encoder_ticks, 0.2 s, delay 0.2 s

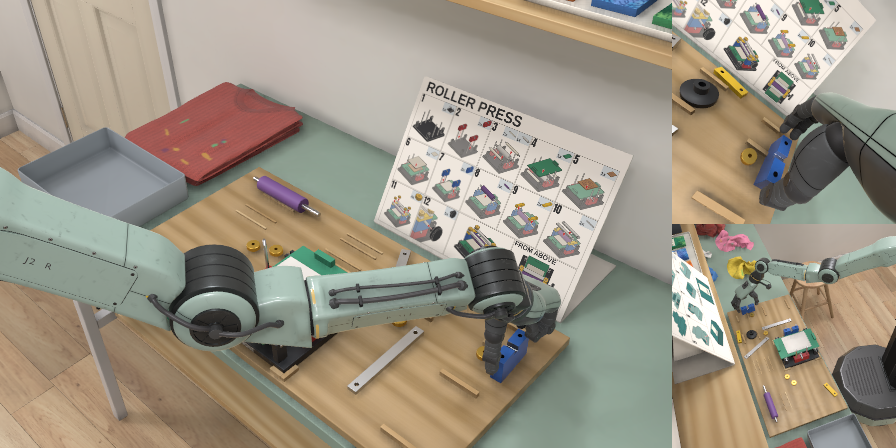R joints 23 47 42 26 -62 -46, 805 -203 72, 0 0 -100, 96 29 0, 88, tips 19 2 149, 31 109 150, 8 109 149, -13 48 79. Torso joints 675. Base. Camera 174 -765 965, 40 67 -62, 84 -54 -4
2307,2585,2531,2341,1342,1520,88,19,2,149,31,109,150,8,109,149,-13,48,79,675,0,0,2048

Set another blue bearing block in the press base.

2308,2587,2512,2346,1358,1510,88,19,2,149,31,109,150,8,109,150,-13,48,79,675,0,0,2048
